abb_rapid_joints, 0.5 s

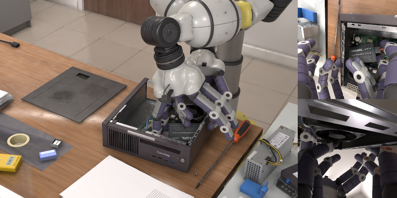R joints 87 -12 -110 64 30 -41 -8, 900 365 102, 73 47 -50, -56 83 -5, 51, tips 29 -37 235, 29 39 235, -29 38 235, -29 -38 234. L joints 80 6 -62 27 -135 107 -60, 936 372 83, -14 34 -93, 23 -90 -36, 202, tips 30 118 234, 29 -115 234, -29 -115 235, -29 116 234. Torso joints 590. Camera 1924 924 930, -67 -50 -55, -61 79 2
T_ROB_R: MoveAbsJ [87.1,-12.0,-110.4,64.5,30.1,-40.8,-8.4], vmax, fine, tool0;
T_ROB_R: g_MoveTo 50.7;
T_ROB_R: Set_thumb [29.4,-36.9,234.6];
T_ROB_R: Set_index [29.5,39.4,235.0];
T_ROB_R: Set_middle [-29.5,37.7,234.6];
T_ROB_R: Set_ring [-29.5,-37.5,234.1];
T_ROB_L: MoveAbsJ [80.1,5.9,-61.6,27.5,-135.5,106.8,-59.8], vmax, fine, tool0;
T_ROB_L: g_MoveTo 201.7;
T_ROB_L: Set_thumb [29.7,117.6,233.9];
T_ROB_L: Set_index [29.5,-115.1,234.5];
T_ROB_L: Set_middle [-29.5,-115.0,234.8];
T_ROB_L: Set_ring [-29.5,116.1,234.3];
Set_torso [590.2];

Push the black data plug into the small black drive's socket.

T_ROB_R: MoveAbsJ [87.8,-12.3,-110.6,63.6,33.5,-40.3,-10.8], vmax, fine, tool0;
T_ROB_R: g_MoveTo 38.0;
T_ROB_R: Set_thumb [29.3,-38.9,234.6];
T_ROB_R: Set_index [29.5,35.3,233.8];
T_ROB_R: Set_middle [-29.5,37.9,234.7];
T_ROB_R: Set_ring [-29.5,-37.4,234.2];
T_ROB_L: MoveAbsJ [80.2,4.9,-64.1,27.0,-137.2,106.6,-62.2], vmax, fine, tool0;
T_ROB_L: g_MoveTo 191.9;
T_ROB_L: Set_thumb [28.5,112.4,235.8];
T_ROB_L: Set_middle [-29.5,-115.3,234.2];
T_ROB_L: Set_ring [-29.5,114.2,234.2];
